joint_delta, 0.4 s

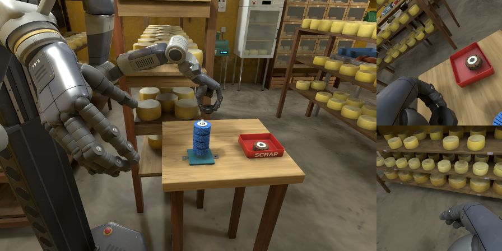R joints 1 2 -12 139 -16 -99 84, 408 -174 333, 50 47 -73, 46 -85 -23, 96, tips 15 -12 123, 21 106 124, 4 106 125, -13 107 122, -28 104 102. L joints -36 -7 44 113 -15 -75 31, 409 318 160, 0 1 -100, -79 -62 -1, 36, tips 14 -21 124, 25 -71 125, 7 -72 125, -10 -41 57, -21 -41 52. Torso joints 794. Base. Camera 573 -403 485, -28 83 -48, 95 33 2

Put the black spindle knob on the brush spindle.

R500500500501500500500500 L428579401527348336652485t507456481i496524492m499523491r500498499l500499499 B500500500
